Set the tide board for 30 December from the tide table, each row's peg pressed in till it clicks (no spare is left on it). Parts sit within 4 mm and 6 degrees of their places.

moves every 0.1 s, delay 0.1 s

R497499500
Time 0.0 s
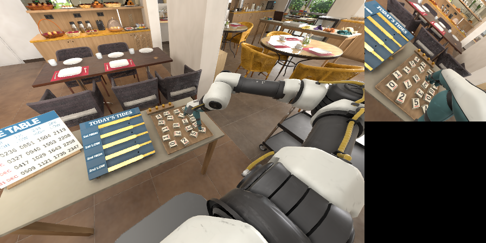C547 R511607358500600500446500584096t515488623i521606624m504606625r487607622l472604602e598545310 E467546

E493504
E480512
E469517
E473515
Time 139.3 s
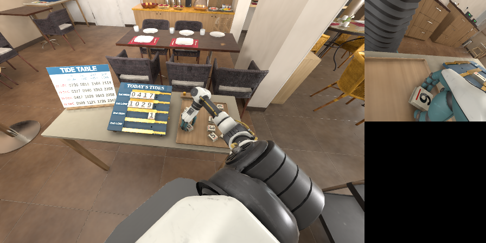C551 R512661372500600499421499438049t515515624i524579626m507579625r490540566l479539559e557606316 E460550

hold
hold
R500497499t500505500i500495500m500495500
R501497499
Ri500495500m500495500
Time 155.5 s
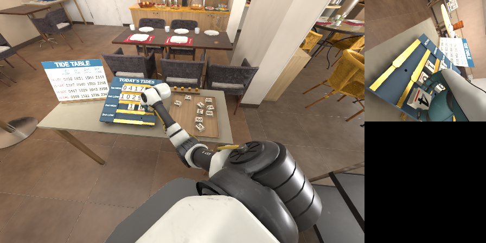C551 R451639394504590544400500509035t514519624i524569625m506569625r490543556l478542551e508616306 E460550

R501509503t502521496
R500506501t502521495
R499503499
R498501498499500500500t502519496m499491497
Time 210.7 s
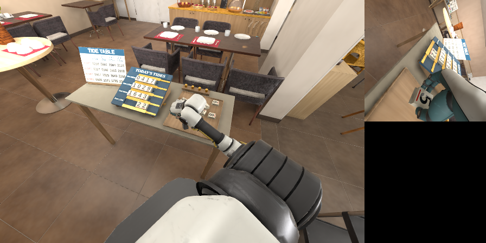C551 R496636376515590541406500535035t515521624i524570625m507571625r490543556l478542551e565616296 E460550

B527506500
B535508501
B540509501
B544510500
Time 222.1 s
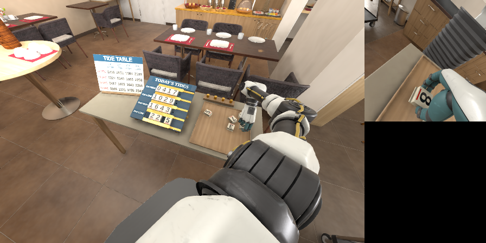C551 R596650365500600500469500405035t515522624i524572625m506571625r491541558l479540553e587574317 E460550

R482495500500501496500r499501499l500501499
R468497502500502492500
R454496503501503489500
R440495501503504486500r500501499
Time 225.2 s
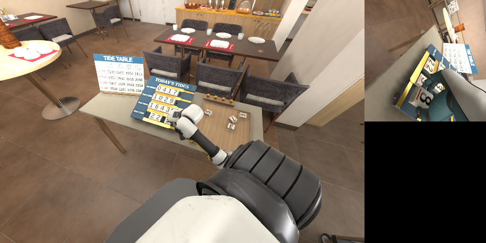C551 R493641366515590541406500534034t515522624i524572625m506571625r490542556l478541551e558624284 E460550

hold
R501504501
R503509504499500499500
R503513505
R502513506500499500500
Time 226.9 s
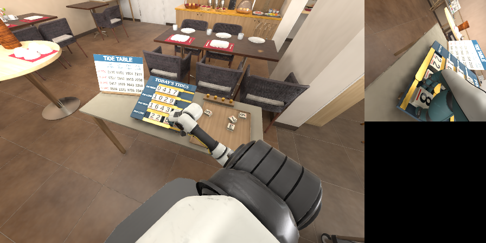C551 R492651370512594531406501533034t515522624i524571625m506571625r490542556l478541551e558622290 E460550

R475500508
R474499508501500499500
R477499507
R483498504
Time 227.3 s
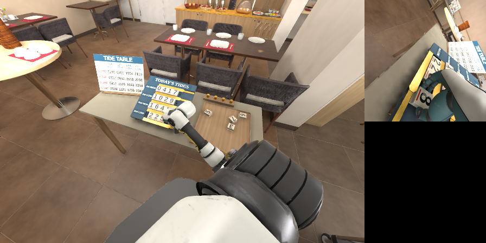C551 R483650374512594531406501533034t514522624i524571625m507571625r490542556l478541551e544626290 E460550

R491498501
hold
Rt503522494i499492498m499489496
hold
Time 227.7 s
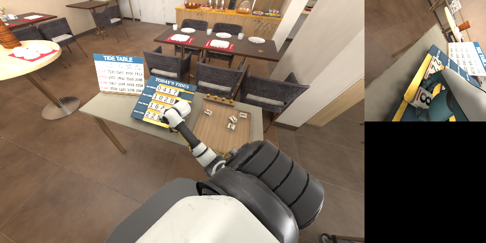C551 R479650375512594532406501533034t514522624i524571625m507571625r490542556l478541551e538627290 E460550

hold
R500499499t501511498i499496499m500494498
R501498499500500501500t499500500i500499500m501500500
R501497498501499503500t499498500i500502500m500502500
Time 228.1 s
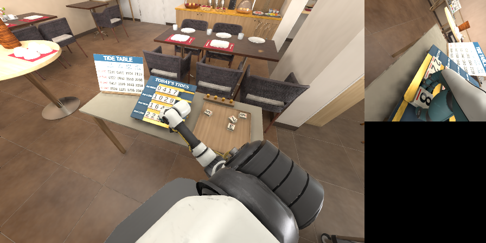C551 R479650375512594532406501533035t515522624i524572625m506571625r490542556l478541551e538627290 E460550

R502496497503498507500t500496500i501504500m500504500
R502494496504497511500t500493500i500508500m500508500r500499502l500499502
R502492496505496514500i500506500r500497503l500499504
R500493497505496513500t500497500i499503500m500504500r500498506l500499503
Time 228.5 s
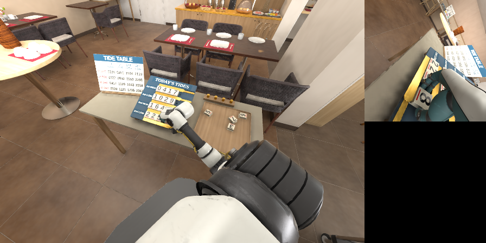C551 R480649374503594535405492531043t515517624i525576625m506576625r490542556l478541552e545626290 E460550

R497494498505496511500r500499504l501499505
R491496501503497508500r500500503
R487497503r500500502l501499504
R484498504501500502500r500500502l500500502
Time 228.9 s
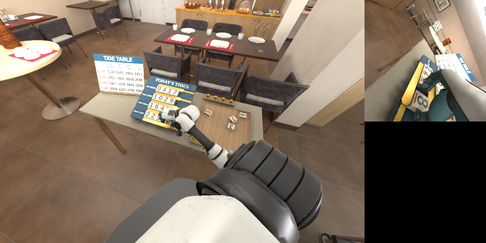C551 R478647374487591540406475525050t514514624i524579625m506580625r490540562l479540557e554624289 E460550

R485499505501500501500r500500502
R488499504501499501500r500500502l500500501
R492498502r500500502
R496498500500500501500
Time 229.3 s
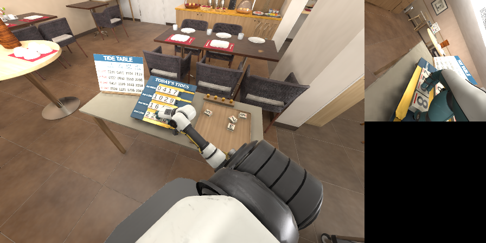C551 R472647376485590541407473524050t514514624i524579625m506580625r490540564l478539559e548625289 E460550

R500497498
R501493497
R500487496
R498476495
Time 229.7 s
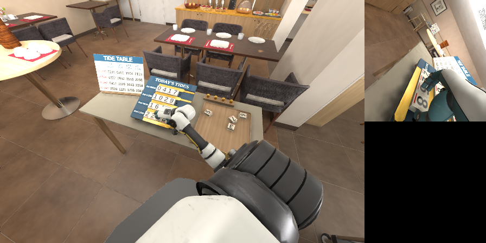C551 R472647376484590541407472524050t514514624i524579625m506580625r490540566l479539560e547625289 E460550

R497466494
R498455495
R499447497
R499443498
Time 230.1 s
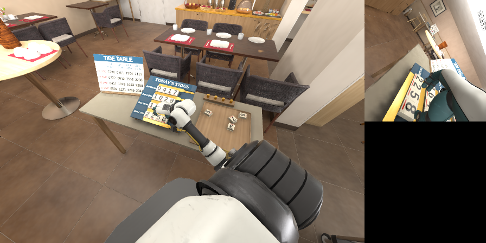C551 R471634374484590541407472524050t514514624i524579625m506580625r490540566l479539560e548624292 E460550

R499442498
R499445498
R499448499
R499460499
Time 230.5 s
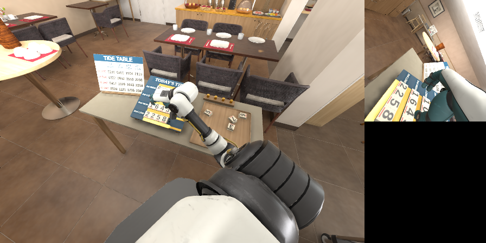C551 R471612374484590541407472524050t514514624i524579625m506580625r490540566l479539560e548619304 E460550

R499472499
R499486498
R499494498
hold
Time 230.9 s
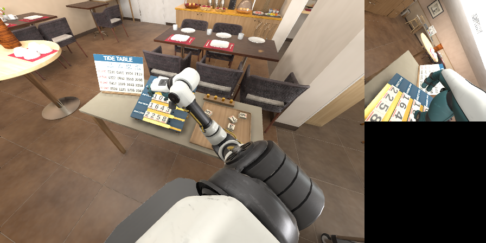C551 R471600374484590541407472524050t514514624i524579625m506580625r490540566l479539560e546615311 E460550

hold
R499500499
R499506499e504505501
R499514499e505513502
R499522499e506520503
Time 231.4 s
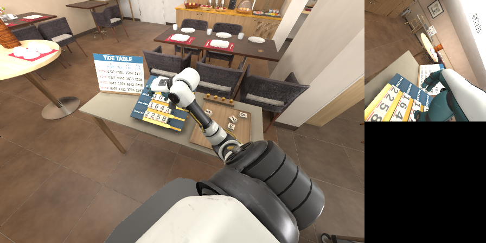C551 R471601374484590541407472524050t514514624i524579625m506580625r490540566l479539560e546614310 E460550

R499526500e507523502
R499527499e507523502
R499524499500500499500e507521504
R499520499e507519505
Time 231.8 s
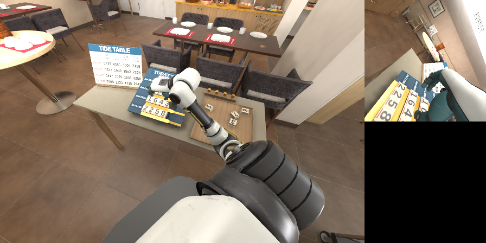C553 R473602371484590541407473524050t514514624i524579625m506580625r490540566l479539560e550614308 E460550

R499519499500500500500e508518505
R499519498e510518505
R500520498e510518505
R500520499e510518505
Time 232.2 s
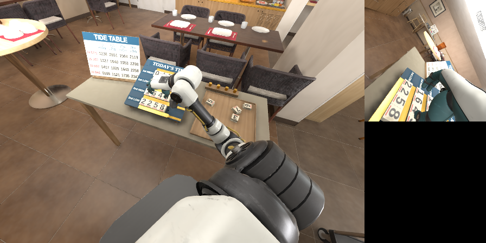C554 R475601369484590540407473524050t514514624i524579625m506580625r490540566l479539560e554612307 E460550

R499519499e510516506
R499519499e511516506
R499515498e512514508
R500509498e513509512
